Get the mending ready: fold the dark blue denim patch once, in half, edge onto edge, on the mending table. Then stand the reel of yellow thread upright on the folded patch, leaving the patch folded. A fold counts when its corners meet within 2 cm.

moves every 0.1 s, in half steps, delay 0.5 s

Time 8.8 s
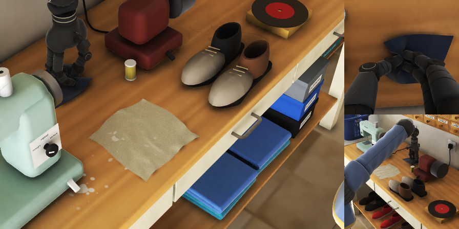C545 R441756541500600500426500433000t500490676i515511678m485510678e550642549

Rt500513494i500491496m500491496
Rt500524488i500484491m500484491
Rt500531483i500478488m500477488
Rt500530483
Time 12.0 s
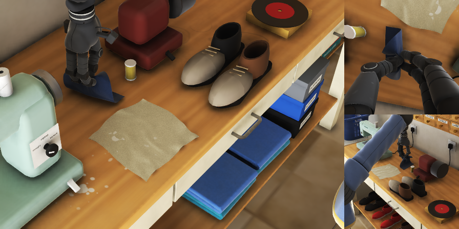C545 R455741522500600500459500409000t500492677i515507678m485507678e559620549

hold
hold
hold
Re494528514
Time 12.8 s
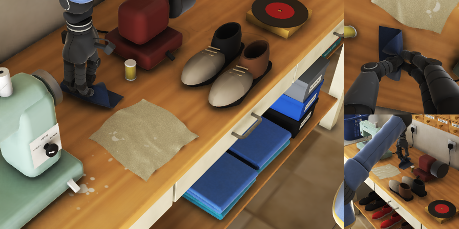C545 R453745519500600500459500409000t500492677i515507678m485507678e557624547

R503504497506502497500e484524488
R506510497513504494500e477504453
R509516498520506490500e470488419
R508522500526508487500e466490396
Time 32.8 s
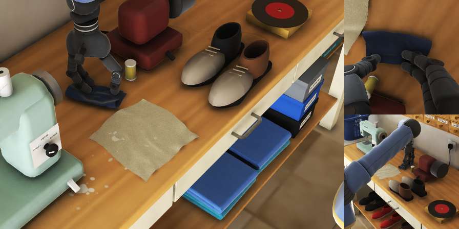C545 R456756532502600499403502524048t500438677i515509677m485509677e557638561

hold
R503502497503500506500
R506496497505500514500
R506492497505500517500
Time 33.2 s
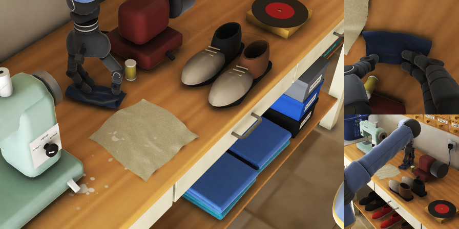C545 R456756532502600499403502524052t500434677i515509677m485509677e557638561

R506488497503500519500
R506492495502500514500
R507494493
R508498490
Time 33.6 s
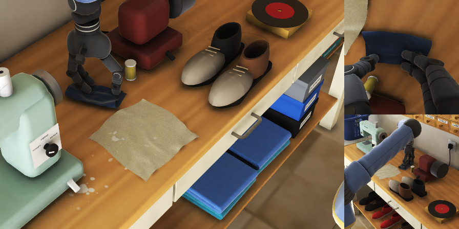C545 R456756532499600500403499524053t500434677i515509677m485509677e558638562

R508496490
R507482493e504488499
R504468496
R506458500501500499500
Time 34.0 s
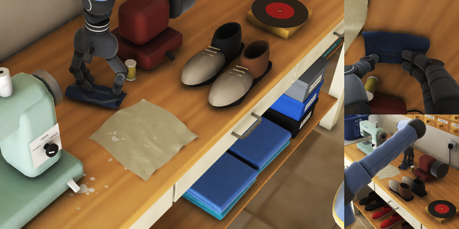C545 R457754532489599503404488524053t500434677i515510678m485510678e564636570

R510460505503500495500
R516456509508500488500
R523452514511500482500
R525458513508500482500
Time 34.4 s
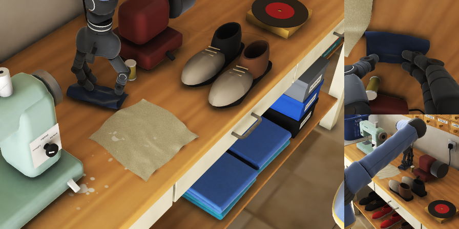C545 R458753531488599503404488524053t500434677i515510678m485510678e565634571

R519466512506502486500
R512482508505502490500
hold
hold
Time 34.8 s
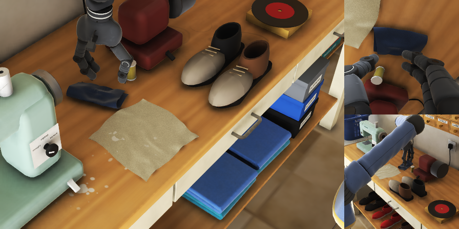C545 R461743533494600506403493524054t500434677i515510678m485510678e566628568

hold
hold
hold
R518498508501506501500t500530500i500523500m500523500e510482502
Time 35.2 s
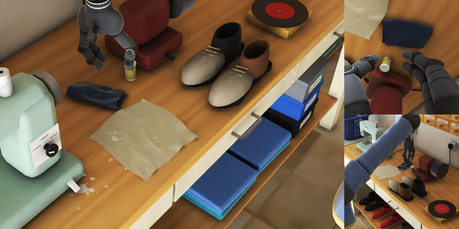C545 R465738536502600510403500525054t500434677i515510678m485510678e564624562

R539498519500514500500e525470516
R561498532500520500500i500522500m500521500e536478540
R567500536500520500500e541494557
R560502534500516500500e538500554
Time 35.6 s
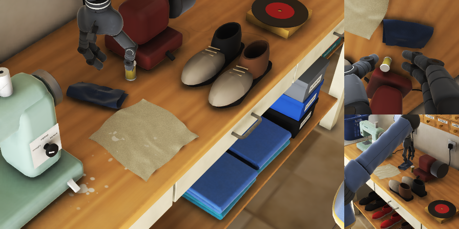C545 R465738536503599510403500525054t500434677i515510678m485510678e564624561

R545502524499512499500i500501500e528502540
R524500508
R507498499
hold
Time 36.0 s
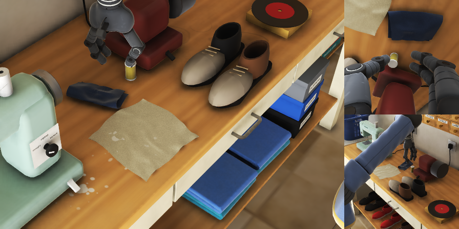C545 R471738539503599510405500533047t500461677i515530678m485531678e569619565

hold
R501516501
R501534501
R500544500
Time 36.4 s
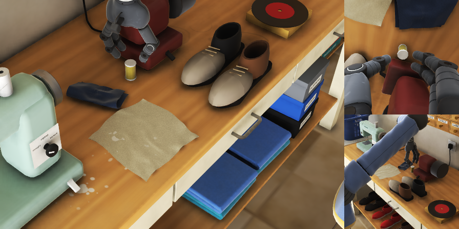C545 R481738545504600509409500541048t500464677i515535678m485534678e576618574

R500538497
R502534496
R501528499501500501500
R501516499e493512498
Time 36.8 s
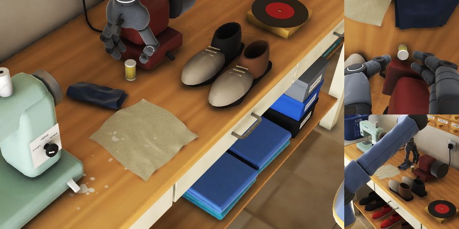C545 R481739545504599509409500541048t500464677i515535678m485534678e576618574

hold
hold
R500498497
hold
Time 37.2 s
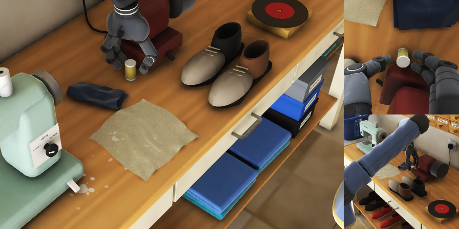C545 R481749546505599509409500541048t500464677i515535678m485534678e574624576

hold
hold
R499498496
hold
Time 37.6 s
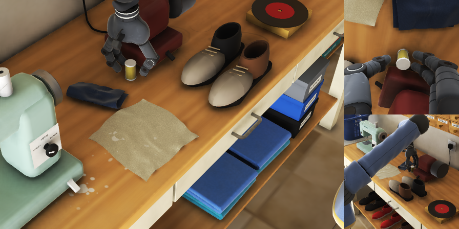C545 R481751546504599510409500541048t500464677i515535678m485534678e573625575

hold
hold
Rt500509500i500491500m500491500
Rt500512500i500488500m500488500
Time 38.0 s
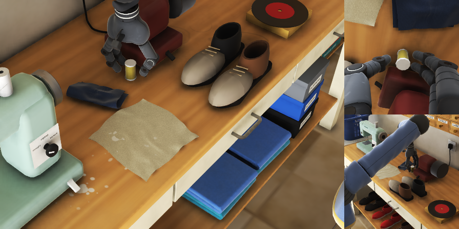C545 R481751546504599509409500541048t500464677i515535678m485534678e573625576

Rt500512500i500488500m500488500
Rt500508500
Rt500507498i500494498m500494498
Rt500503500i500497500m500497500
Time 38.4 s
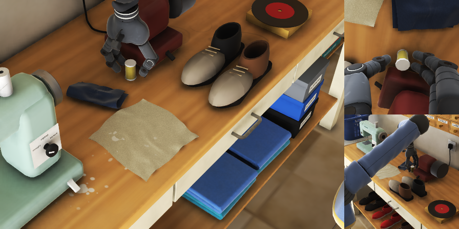C545 R481751546504599509409500541048t500464677i515535678m485534678e573625575

Rt500506498i500495499m500495499
Rt500515494i500489496m500488496
Rt500524488i500481492m500481492
Rt500523489
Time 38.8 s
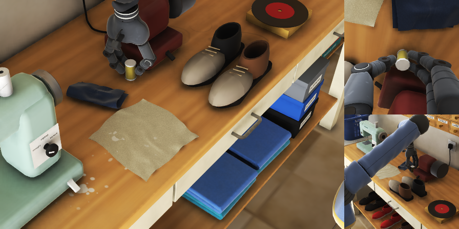C545 R481751546504599509409500541022t500477677i515522678m485522678e573625575

Rt500522490m500482493
Rt500522490i500482493m500481493
Ri500481493
hold
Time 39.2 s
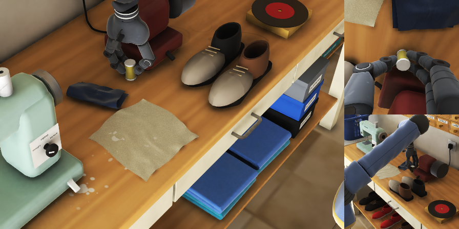C545 R481751546504599509409500541016t500481675i515519677m485519677e573625575

hold
R499474496
R495452491
R480444478
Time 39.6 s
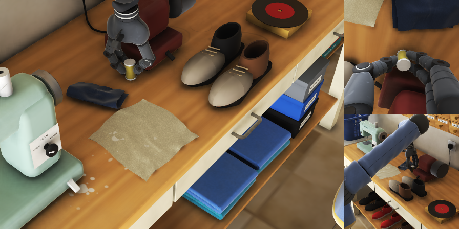C545 R481751546504599509409500541014t500482675i515519677m485519677e573625575

R462454464t500521491i500483493m500482493e473486452
R443470449e454498434
R434484441e445512426
R433494437m500483493e442522423
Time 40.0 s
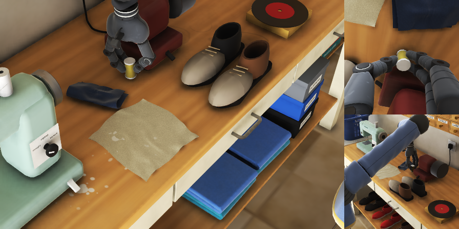C545 R481748545504599509409500541014t500482675i515519677m485519677e573624575

R437498441t500520491e447524426
R453506456e459526443
R469512471
R488510487
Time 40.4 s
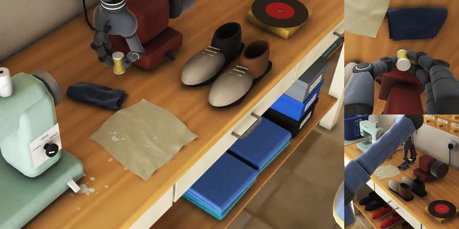C545 R472740538504599509409500541014t500482675i515519677m485519677e569620567

hold
hold
hold
hold
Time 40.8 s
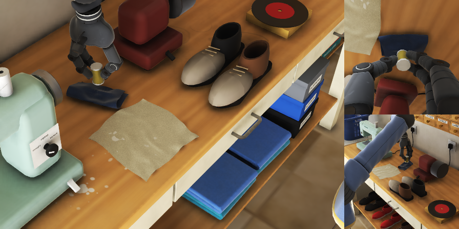C545 R461740528505599509409500541014t500481675i515519677m485519677e559624552

hold
hold
hold
R503514500
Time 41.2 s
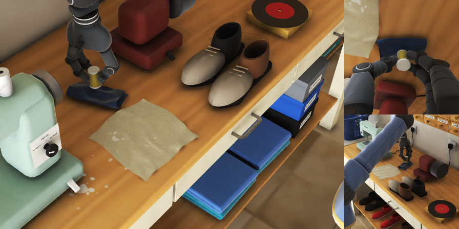C545 R459742527504599510409500541014t500481675i515519677m485519677e557626550

R503528500
R501530499
R500520497
R501514499
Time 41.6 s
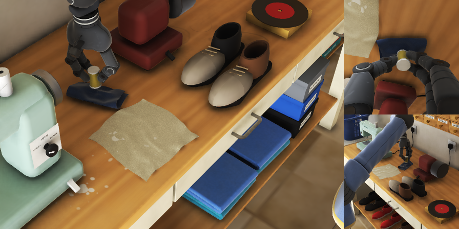C545 R459742527504599510409500541014t500481675i515519677m485519677e558626550

R501510499
R501510499
R501508499
R501506499
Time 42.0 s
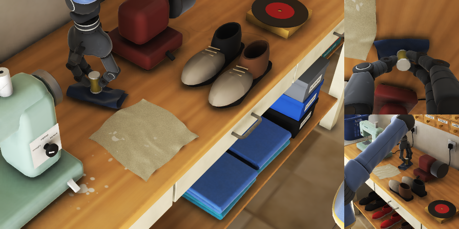C545 R459747527504599509409500541014t500481675i515519677m485519677e557629551

hold
hold
hold
hold
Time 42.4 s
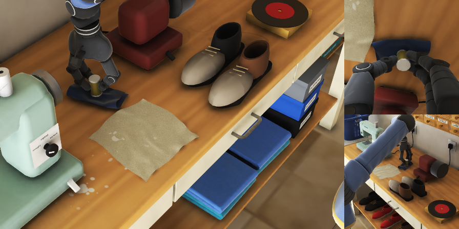C545 R459750527504599509409500541014t500481675i515519677m485519677e556630552

hold
R502498496t500519492
hold
hold
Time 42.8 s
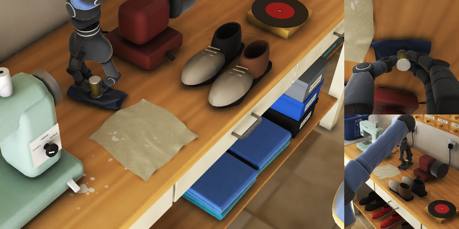C545 R459751527504599509409500541014t500481675i515519677m485519677e556631552

hold
Rt500510496i500491497m500491497
Rt500501500i500499500m500499500
Rt500499500i500501500m500501500
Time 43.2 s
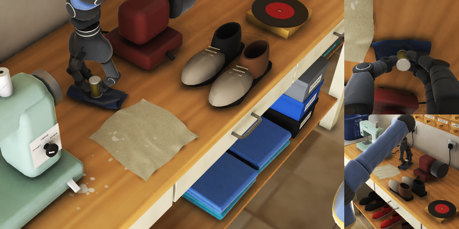C545 R459751527504599509409500541014t500481675i515519677m485519677e556631552

Rt500498500i500503500m500503500
Rt500497500i500504500m500504500
Rt500492500i500508500m500509500
Rt500491500i500508500
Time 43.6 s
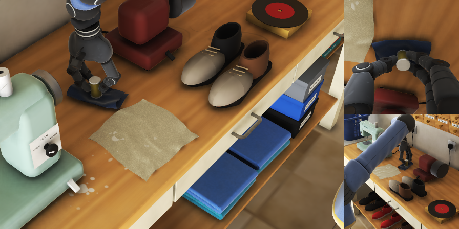C545 R459751527504599509409500541015t500481675i515519677m485519677e556631552

hold
Rt500496501
Ri500501501
hold
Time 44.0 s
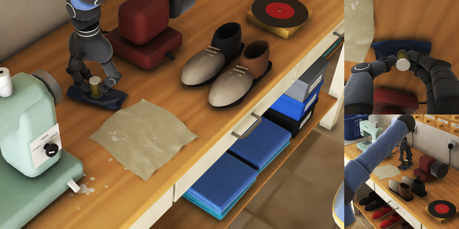C545 R459751527504599509409500541022t500478676i515522677m485522678e556631552

hold
hold
R501478499t500496500i500504500m500505501
R501460499t500488500i500513500m500513501e503480489
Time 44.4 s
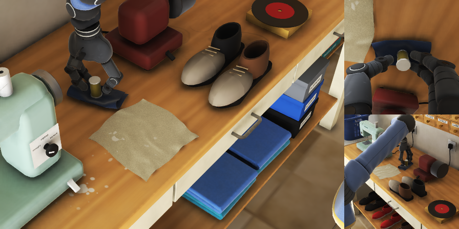C545 R459751527504599509409500541037t500470676i515529677m485529678e556631552

R500448497t500485500i500516500m500516501e505472485
R502446496m500512500
R503448500
R507448507
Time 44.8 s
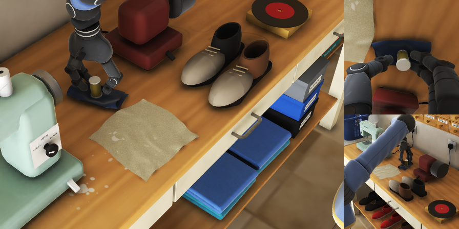C545 R459751527504599509409500541038t500469677i515529678m485529678e556631552

R513442518
R521438527
R523442528e523466511
R521456524
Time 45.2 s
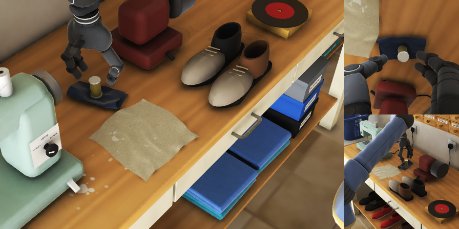C545 R459742527504599510409500541065t500455677i515543678m485543679e558625551

R511476512
R503490503
hold
hold
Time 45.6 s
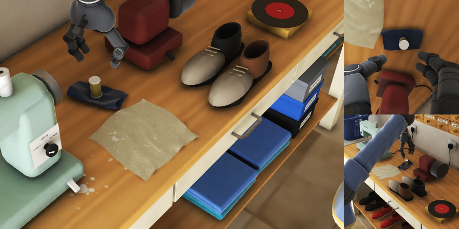C545 R461730530504599510409499541069t500453677i515545678m485545678e562619552

hold
R503498497
hold
hold
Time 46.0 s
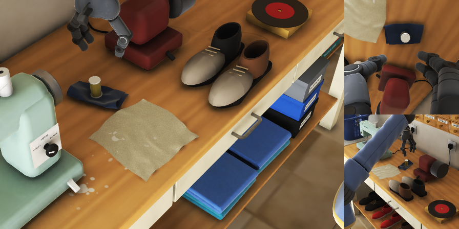C545 R464724534504599509409500541069t500453677i515545678m485545678e565614554

hold
hold
hold
hold
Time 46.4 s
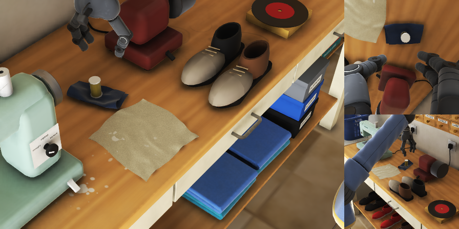C545 R464724534504599510409500541069t500453677i515545678m485545678e565614554

hold
hold
hold
hold
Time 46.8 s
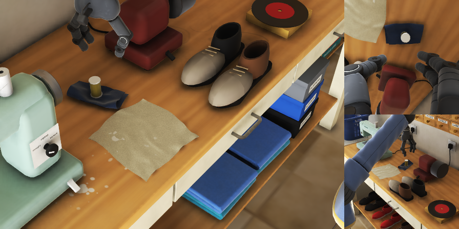C545 R464725534504599510409500541069t500453677i515545678m485545678e565614554

hold
hold
hold
hold
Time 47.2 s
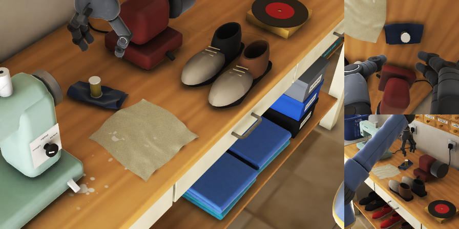C545 R464725534504599510409500541069t500453677i515545678m485545678e565614554

done
